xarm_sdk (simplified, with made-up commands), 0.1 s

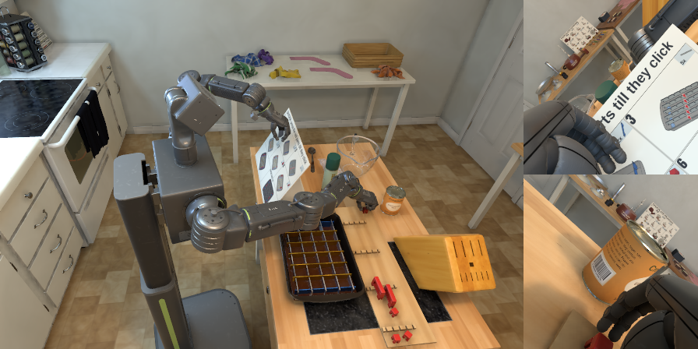R 731 -33 943, 15 -4 -99, 95 -26 16, 22, tips 12 22 105, 20 56 106, 5 57 105, -8 34 55, -18 33 50. L 442 228 1173, 5 -3 -100, -90 43 -6, 9, tips 13 -29 104, 20 -50 106, 5 -50 105, -8 -33 55, -18 -33 50. Base. Camera -1 -769 1894, 27 72 -64, 94 -33 3
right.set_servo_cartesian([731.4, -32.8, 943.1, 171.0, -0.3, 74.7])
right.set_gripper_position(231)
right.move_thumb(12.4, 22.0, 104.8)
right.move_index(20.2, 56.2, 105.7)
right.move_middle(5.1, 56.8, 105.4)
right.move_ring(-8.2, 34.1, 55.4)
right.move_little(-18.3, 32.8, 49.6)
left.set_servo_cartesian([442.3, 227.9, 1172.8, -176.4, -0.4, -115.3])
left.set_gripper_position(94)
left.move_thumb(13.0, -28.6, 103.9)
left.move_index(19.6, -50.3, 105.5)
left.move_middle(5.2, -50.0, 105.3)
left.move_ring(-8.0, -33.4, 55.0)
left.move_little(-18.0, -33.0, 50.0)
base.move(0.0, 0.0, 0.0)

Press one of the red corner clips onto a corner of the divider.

right.set_servo_cartesian([731.5, -32.8, 943.3, 170.9, -0.2, 74.8])
right.set_gripper_position(137)
right.move_thumb(13.1, 26.6, 104.8)
right.move_index(20.2, 51.8, 105.6)
right.move_middle(5.1, 52.9, 105.4)
right.move_ring(-8.2, 34.1, 55.6)
right.move_little(-18.0, 32.7, 49.3)
left.set_servo_cartesian([442.3, 227.8, 1172.8, -176.4, -0.4, -115.3])
left.set_gripper_position(96)
left.move_thumb(13.2, -27.9, 103.9)
left.move_middle(5.3, -50.4, 105.3)
left.move_ring(-8.0, -33.6, 55.1)
left.move_little(-17.8, -33.1, 49.3)
base.move(0.0, -0.1, 0.0)
